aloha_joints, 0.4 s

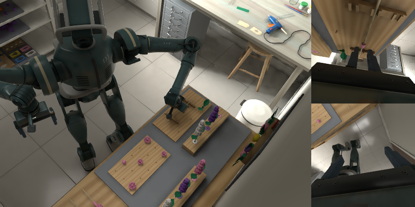R joints -2 122 31 117 -49 97 -141, 313 -314 385, 0 0 -100, 0 -100 0, 110. L joints 92 66 -118 118 -114 99 -19, 335 408 72, -15 55 -82, -97 -26 0, 23. Torso joints 375. Base. Camera 980 -279 1369, -46 35 -82, 51 85 8
[1.612, 1.157, -2.067, 2.067, -1.988, 1.732, -0.331, 0.21, -0.030, 2.126, 0.534, 2.035, -0.853, 1.699, -2.466, 1.00, 0.375, 0.000, 0.000, 0.000]

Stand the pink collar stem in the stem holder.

[1.548, 1.169, -2.096, 2.021, -2.055, 1.653, -0.342, 0.21, -0.030, 2.125, 0.533, 2.035, -0.853, 1.699, -2.466, 1.00, 0.375, 0.000, 0.000, 0.000]
